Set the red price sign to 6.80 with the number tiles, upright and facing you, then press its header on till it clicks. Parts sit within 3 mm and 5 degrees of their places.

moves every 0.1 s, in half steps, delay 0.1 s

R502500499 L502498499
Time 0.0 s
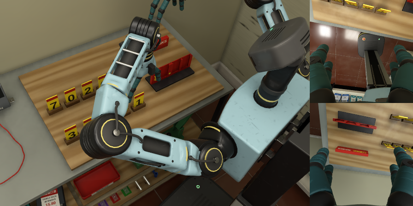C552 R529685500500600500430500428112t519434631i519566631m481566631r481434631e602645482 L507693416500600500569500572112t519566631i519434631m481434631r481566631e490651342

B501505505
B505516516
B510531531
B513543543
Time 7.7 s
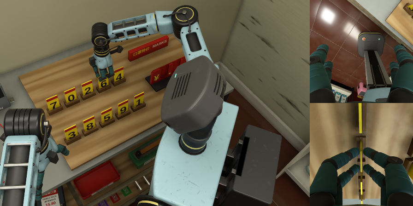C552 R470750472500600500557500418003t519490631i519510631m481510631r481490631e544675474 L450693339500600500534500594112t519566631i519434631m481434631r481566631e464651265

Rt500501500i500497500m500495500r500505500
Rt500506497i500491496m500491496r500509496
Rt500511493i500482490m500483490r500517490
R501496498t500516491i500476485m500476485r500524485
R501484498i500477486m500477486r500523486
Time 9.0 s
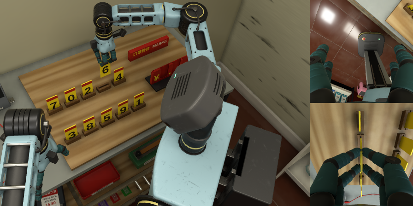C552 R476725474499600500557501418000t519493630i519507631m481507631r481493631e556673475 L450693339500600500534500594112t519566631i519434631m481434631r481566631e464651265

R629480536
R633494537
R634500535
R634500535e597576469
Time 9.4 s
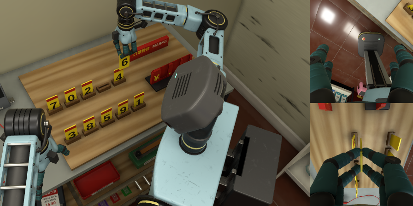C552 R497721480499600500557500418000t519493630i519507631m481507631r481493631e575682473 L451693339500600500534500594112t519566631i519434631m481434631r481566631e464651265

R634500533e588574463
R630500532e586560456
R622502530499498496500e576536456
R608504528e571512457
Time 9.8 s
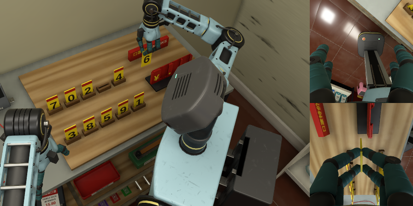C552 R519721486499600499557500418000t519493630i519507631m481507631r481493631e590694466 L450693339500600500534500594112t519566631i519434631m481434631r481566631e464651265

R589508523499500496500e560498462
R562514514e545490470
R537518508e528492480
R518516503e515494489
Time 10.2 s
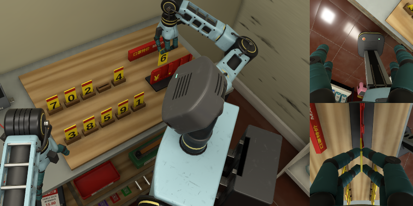C552 R533723490500600498558499418000t519493630i519507631m481507631r481493631e599693460 L451693339500600500534500594112t519566631i519434631m481434631r481566631e464651265

hold
hold
hold
R501502498
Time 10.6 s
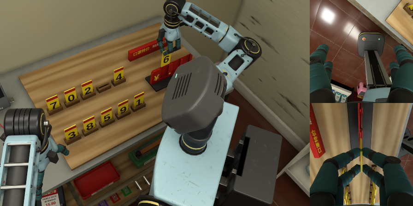C552 R534725490501600499558498418000t519493630i519507631m481507631r481493631e600693460 L450693339500600500534500594112t519566631i519434631m481434631r481566631e464651265

R499504498e502490501
R499508498e504486499
R499510498e504484499
R501512496e505488497
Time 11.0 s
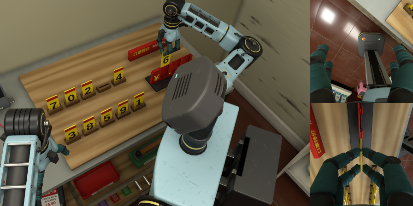C552 R534726490501600499558498418000t519493630i519507631m481507631r481493631e600692460 L450693339500600500534500594112t519566631i519434631m481434631r481566631e464651265

R503512497e505490497
R503508497e505492497
hold
R501500498
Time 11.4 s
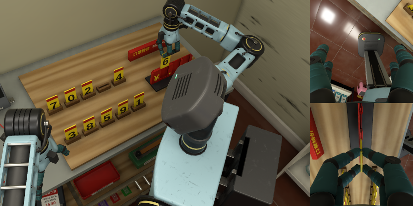C552 R534728490501600499558498418000t519493630i519507631m481507631r481493631e601690459 L450693339500600500534500594112t519566631i519434631m481434631r481566631e464651265

hold
hold
R502510499
R503524497
R503540497
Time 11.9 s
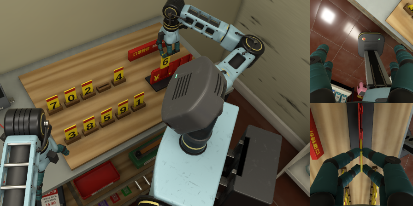C552 R534729490501600499558498418000t519493630i519507631m481507631r481493631e601690459 L450693339500600500534500594112t519566631i519434631m481434631r481566631e464651265

R503552497
R502558499
R501558498e503506497
R502550499
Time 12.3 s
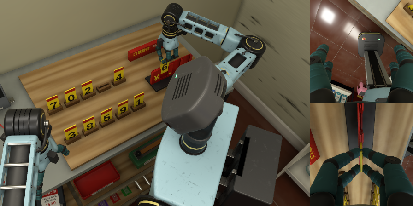C552 R534738490501600498558498418000t519493630i519507631m481507631r481493631e602689458 L450693339500600500534500594112t519566631i519434631m481434631r481566631e464651265

R502540499
R502526499
R501514498
R501506498
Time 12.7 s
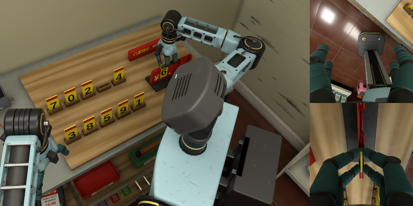C552 R534745490501600499558498418000t519493630i519507631m481507631r481493631e602690458 L450693339500600500534500594112t519566631i519434631m481434631r481566631e464651265

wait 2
Rt500510496i500483491m500483491r500517491
R502496499t500503498i500494497m500494497r500506497
R501484496t500499500i500501500m500501500r500499500
R500468494t500497500i500503500m500503500r500497500
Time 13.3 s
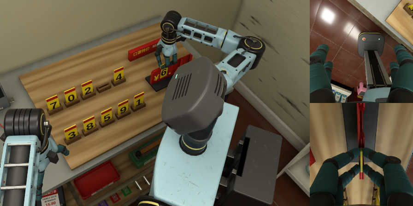C552 R534745490501600499558498418000t519492630i519508631m481508631r481492631e602690458 L450693339500600500534500594112t519566631i519434631m481434631r481566631e464651265

R486452482t500495500i500505500m500505500r500495500
R470446465t500490500i500510500m500510500r500490500
R445458440t500493500i500508500m500508500r500492500
R426476421m500505500e456496534
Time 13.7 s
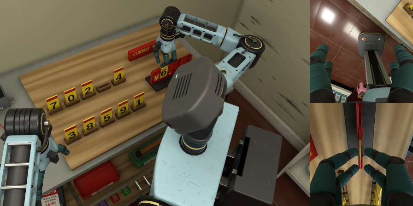C552 R530737486501600499558499418017t519483631i519516631m481516631r481484631e600689460 L451693339500600500534500594112t519566631i519434631m481434631r481566631e464651265

R410490408i500502500r500498500
R405496403
R406498401499500502500
R406500399
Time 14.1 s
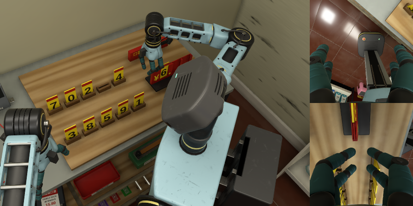C552 R516736472502600499558499418019t519483630i519518631m481518631r481482631e593688465 L450693339500600500534500594112t519566631i519434631m481434631r481566631e464651265

R406500399
R407500397
R405498399
R405498399499500502500
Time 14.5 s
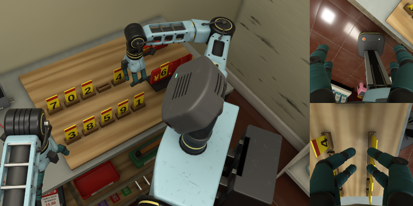C552 R500736456501600500558499418019t519483630i519518631m481518631r481482631e576683473 L450693339500600500534500594112t519566631i519434631m481434631r481566631e464651265

R405498399
R406500399e362474497
R406500399
R406500401
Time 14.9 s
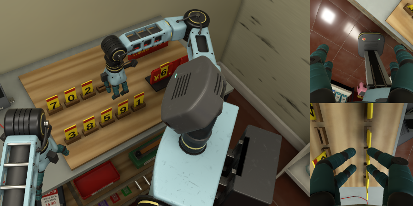C552 R482736437501600500558499418019t519483630i519518631m481518631r481482631e547678475 L450693339500600500534500594112t519566631i519434631m481434631r481566631e464651265

R409500404
R414504411
R430518426
R447532443
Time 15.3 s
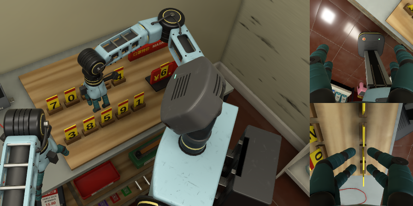C552 R467737422502600500558499418019t519483630i519518631m481518631r481482631e527677468 L450693339500600500534500594112t519566631i519434631m481434631r481566631e464651265

R468538465
R484534481501500504500
R495522495
hold
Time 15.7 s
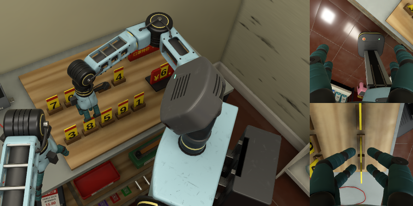C552 R462742418501600500558500418019t519483630i519518631m481518631r481482631e522678466 L450693339500600500534500594112t519566631i519434631m481434631r481566631e464651265

hold
hold
R502510501
R502520501
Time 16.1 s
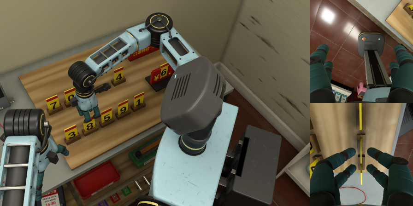C552 R462743418500600500558500418019t519483630i519518631m481518631r481482631e522679466 L450693339500600500534500594112t519566631i519434631m481434631r481566631e464651265

R502530501498498499500
R502534501
R502530501e498506499
R502520501
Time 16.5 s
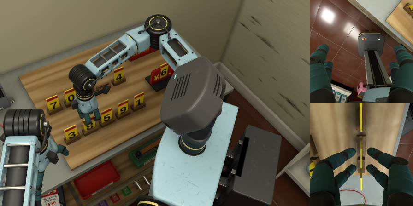C552 R462748418500600500558499419019t519483630i519518631m481518631r481482631e521681466 L450693339500600500534500594112t519566631i519434631m481434631r481566631e464651265

R502510501
hold
hold
hold
hold
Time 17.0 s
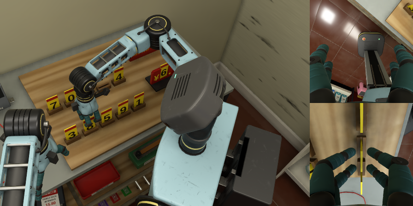C552 R462750418500600500558500419019t519483630i519518631m481518631r481482631e521681465 L450693339500600500534500594112t519566631i519434631m481434631r481566631e464651265

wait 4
Rt500504501i500495500m500495500r500505500
hold
Rt500504500i500495500m500495500r500505500
Rt500506500i500495500m500495500r500505500
Ri500495500m500495500r500505500
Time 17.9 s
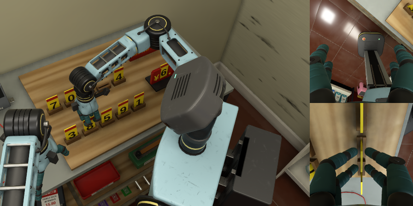C552 R462750418500600500558500419010t519487631i519513631m481513631r481487631e521681465 L450693339500600500534500594112t519566631i519434631m481434631r481566631e464651265

Rt500505500i500495500m500495500r500505500
Rt500505500i500495500m500495500r500505500
Rt500505500i500495500m500495500r500505500
Rt500504498i500494497m500494497r500506497
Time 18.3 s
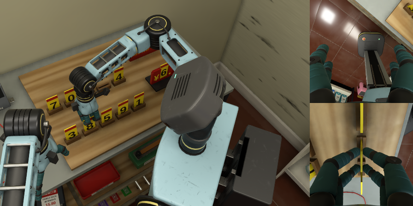C552 R462750418500600500558500419001t519492632i519509632m481509632r481492632e521681465 L450693339500600500534500594112t519566631i519434631m481434631r481566631e464651265

Rt500509494i500485492m500485492r500514492
Rt500514491i500477486m500477486r500522487
Rt500515492i500477487r500522487
R502492501
R502478501t500514493
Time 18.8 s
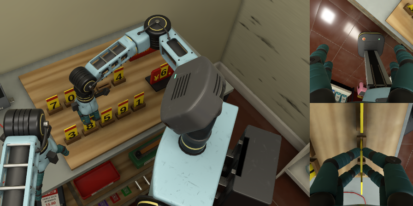C552 R462750418500600500558499419000t519493630i519507631m481507631r481493631e521681465 L450693339500600500534500594112t519566631i519434631m481434631r481566631e464651265

R502454501
R502426499
R506402502
R511384507
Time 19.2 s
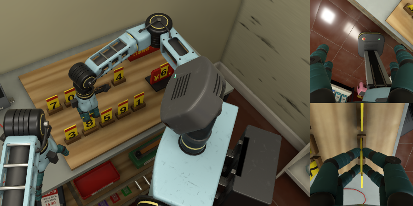C552 R462744418500600499558500419000t519493630i519507631m481507631r481493630e522679466 L450693339500600500534500594112t519566631i519434631m481434631r481566631e464651265

R525384521
R547400543
R570428564
R586458580
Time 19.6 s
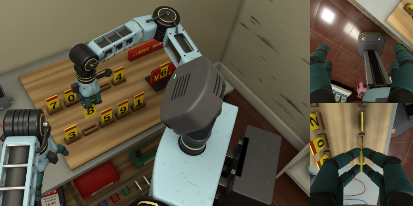C552 R466725421499600500558500419000t519493630i519507630m481507631r481493630e527673468 L450693339500600500534500594112t519566631i519434631m481434631r481566631e464651265

R595482589
R599494594
R599498594
R600500592
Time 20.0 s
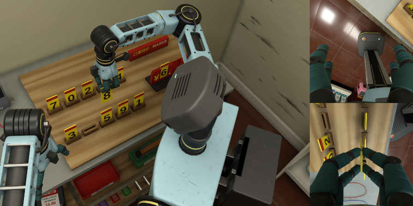C552 R480720436499600499558500419000t519493630i519507630m481507631r481493630e547675474 L450693339500600500534500594112t519566631i519434631m481434631r481566631e464651265

R600500592
R600500592
R600500592
R600500592
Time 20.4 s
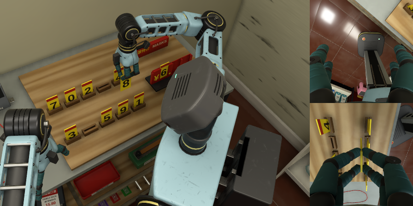C552 R497720452499600499558500419000t519493630i519507630m481507631r481493630e569680474 L450693339500600500534500594112t519566631i519434631m481434631r481566631e464651265

R600500592501502498500e598538464 Le500500500
R600500592
R598500592
R600500592501500496500e573510457
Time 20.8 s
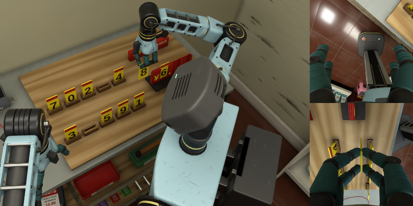C552 R515720469499600498558499418000t519493630i519507630m481507631r481493630e591688466 L450693339500600500534500594112t519566631i519434631m481434631r481566631e464651265

R600500592e569488456
R600500592e563470457
R599498590e554458458 Le500498500
R595498587e546448460 Le500496500
